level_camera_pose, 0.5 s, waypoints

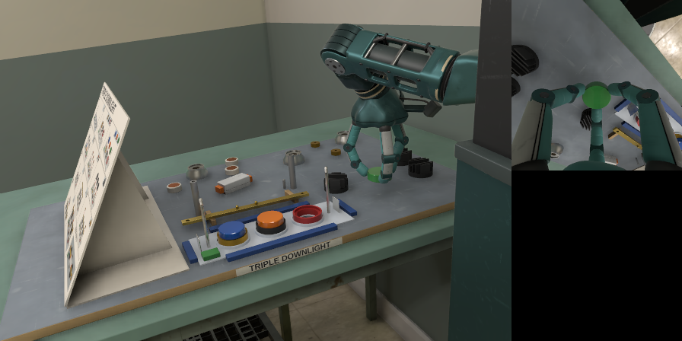R 196 326 782, 0 100 0, -86 0 -51, 40, tips 0 -29 152, 24 14 152, -24 14 152. Base. Camera 1219, -4 36 93, 99 11 0
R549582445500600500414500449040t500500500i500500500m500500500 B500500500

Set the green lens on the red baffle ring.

R547565444500600500453500412025t500510497i487493495m513493495
